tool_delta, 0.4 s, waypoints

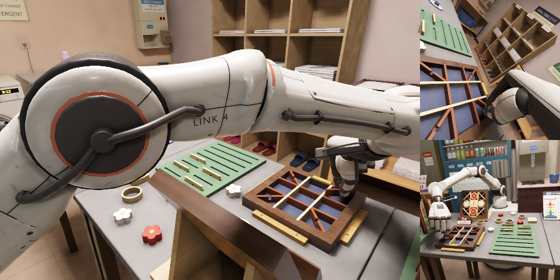R 322 362 518, 18 97 13, 7 -15 99, 0, tips 21 55 176, 23 78 178, 9 63 95, -14 60 84, -31 57 76. Base. Camera 416, -1 40 92, 100 2 0

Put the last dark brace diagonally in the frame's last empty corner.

R502500502500497499500t501504499i500496499m500500499r500500500l500500500 B500500500
